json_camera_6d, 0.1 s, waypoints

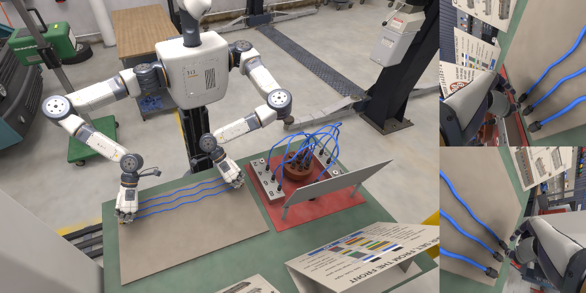R -365 276 926, -43 73 53, 33 68 -66, 11, tips 15 28 124, 15 64 126, 7 44 74, -10 41 66, -21 39 59. L 75 153 1018, 50 46 73, -33 -68 65, 10, tips 15 -29 125, 15 -65 126, 6 -44 74, -10 -40 66, -21 -39 60. Base. Camera 902, -4 -68 -73
{"right": {"position": [-0.365, 0.276, 0.926], "rotation": [0.838, 0.110, 0.534, 0.329, 0.679, -0.656], "gripper": 0.011, "thumb": [0.015, 0.028, 0.124], "index": [0.015, 0.064, 0.126], "middle": [0.007, 0.044, 0.074], "ring": [-0.010, 0.041, 0.066], "little": [-0.021, 0.039, 0.059]}, "left": {"position": [0.075, 0.153, 1.018], "rotation": [-0.797, 0.572, 0.192, -0.330, -0.680, 0.655], "gripper": 0.010, "thumb": [0.015, -0.029, 0.125], "index": [0.015, -0.065, 0.126], "middle": [0.006, -0.044, 0.074], "ring": [-0.010, -0.040, 0.066], "little": [-0.021, -0.039, 0.060]}, "base": [0.000, 0.000, 0.000]}

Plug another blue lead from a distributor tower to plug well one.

{"right": {"position": [-0.363, 0.287, 0.940], "rotation": [0.839, 0.109, 0.533, 0.329, 0.679, -0.656], "gripper": 0.011, "thumb": [0.015, 0.028, 0.124], "index": [0.015, 0.064, 0.126], "middle": [0.007, 0.044, 0.074], "ring": [-0.010, 0.040, 0.065], "little": [-0.021, 0.039, 0.060]}, "left": {"position": [0.074, 0.166, 1.031], "rotation": [-0.798, 0.572, 0.191, -0.330, -0.679, 0.656], "gripper": 0.010, "thumb": [0.015, -0.029, 0.125], "index": [0.015, -0.065, 0.126], "middle": [0.006, -0.044, 0.073], "ring": [-0.010, -0.040, 0.066], "little": [-0.021, -0.039, 0.060]}, "base": [0.000, 0.000, 0.000]}
